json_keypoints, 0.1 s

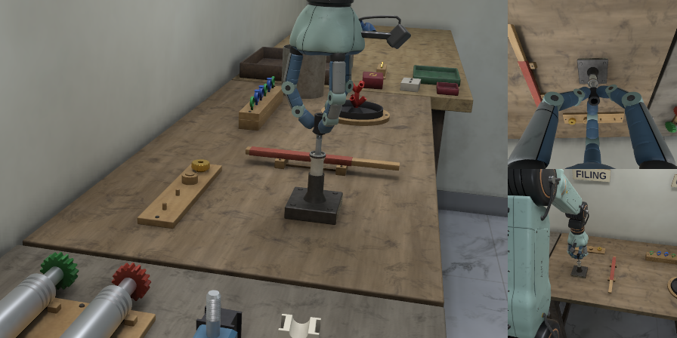R 390 -193 932, 0 1 -100, 82 58 1, 12, tips 0 -12 146, 13 8 147, -12 7 146. Camera 643 634 1168, -18 -92 -34, -98 18 4
{"arm": {"points": [390.3, -193.9, 1052.3, 377.6, -202.0, 932.2, 403.3, -183.7, 932.4], "thumb": [0.0, -11.7, 146.2], "index": [12.9, 8.3, 146.8], "middle": [-12.3, 7.3, 146.1]}}

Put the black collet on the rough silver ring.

{"arm": {"points": [390.2, -193.8, 1033.7, 382.2, -198.6, 913.6, 398.5, -187.0, 913.7], "thumb": [0.0, -3.7, 142.1], "index": [-0.1, 1.0, 139.7], "middle": [-1.0, 2.5, 140.7]}}
